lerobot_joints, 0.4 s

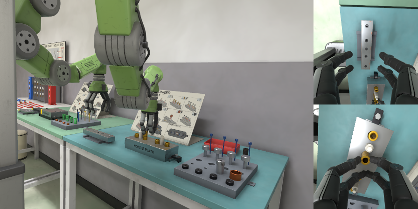R joints -30 21 11 76 128 138 138, 500 43 64, 0 0 -100, 94 34 0, 15, tips 18 -16 146, 18 15 146, -18 5 143, -18 -5 143. L joints 22 -26 76 62 123 144 -79, 431 336 129, 0 0 -100, 100 0 0, 60, tips 18 38 147, 18 -38 147, -18 -38 147, -18 38 147. Torso joints 826. Base. Camera -198 -546 299, 78 62 -12, 63 -78 6
{"right_j1.pos": -29.7, "right_j2.pos": 20.9, "right_j3.pos": 11.2, "right_j4.pos": 75.8, "right_j5.pos": 127.9, "right_j6.pos": 137.8, "right_j7.pos": 137.5, "right_grip.pos": 12, "right_thumb_x.pos": 18.3, "right_thumb_y.pos": -15.8, "right_thumb_z.pos": 146.1, "right_index_x.pos": 18.4, "right_index_y.pos": 15.2, "right_index_z.pos": 146.2, "right_middle_x.pos": -18.4, "right_middle_y.pos": 5.0, "right_middle_z.pos": 142.8, "right_ring_x.pos": -18.4, "right_ring_y.pos": -5.2, "right_ring_z.pos": 143.1, "left_j1.pos": 21.7, "left_j2.pos": -26.3, "left_j3.pos": 75.9, "left_j4.pos": 61.7, "left_j5.pos": 122.9, "left_j6.pos": 144.4, "left_j7.pos": -78.8, "left_grip.pos": 47, "left_thumb_x.pos": 18.4, "left_thumb_y.pos": 37.9, "left_thumb_z.pos": 146.9, "left_index_x.pos": 18.4, "left_index_y.pos": -38.0, "left_index_z.pos": 146.5, "left_middle_x.pos": -18.4, "left_middle_y.pos": -38.0, "left_middle_z.pos": 146.5, "left_ring_x.pos": -18.4, "left_ring_y.pos": 38.0, "left_ring_z.pos": 146.6, "t1.pos": 826.4, "forward.pos": 0.0, "left.pos": 0.0, "turn_left.pos": 0.0}

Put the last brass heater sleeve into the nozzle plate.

{"right_j1.pos": -29.7, "right_j2.pos": 21.2, "right_j3.pos": 9.9, "right_j4.pos": 75.4, "right_j5.pos": 129.9, "right_j6.pos": 135.0, "right_j7.pos": 139.4, "right_grip.pos": 0, "right_thumb_x.pos": 18.3, "right_thumb_y.pos": 4.9, "right_thumb_z.pos": 136.3, "right_index_x.pos": 18.4, "right_index_y.pos": -13.6, "right_index_z.pos": 131.4, "right_middle_x.pos": -18.4, "right_middle_y.pos": -14.6, "right_middle_z.pos": 132.0, "right_ring_x.pos": -18.4, "right_ring_y.pos": 14.5, "right_ring_z.pos": 132.1, "left_j1.pos": 21.7, "left_j2.pos": -26.3, "left_j3.pos": 75.9, "left_j4.pos": 61.7, "left_j5.pos": 122.9, "left_j6.pos": 144.4, "left_j7.pos": -78.8, "left_grip.pos": 48, "left_thumb_x.pos": 18.4, "left_thumb_y.pos": 38.2, "left_thumb_z.pos": 146.9, "left_index_x.pos": 18.4, "left_index_y.pos": -37.8, "left_index_z.pos": 147.1, "left_middle_x.pos": -18.4, "left_middle_y.pos": -37.8, "left_middle_z.pos": 147.1, "left_ring_x.pos": -18.4, "left_ring_y.pos": 37.6, "left_ring_z.pos": 147.1, "t1.pos": 826.4, "forward.pos": 0.0, "left.pos": 0.0, "turn_left.pos": 0.0}
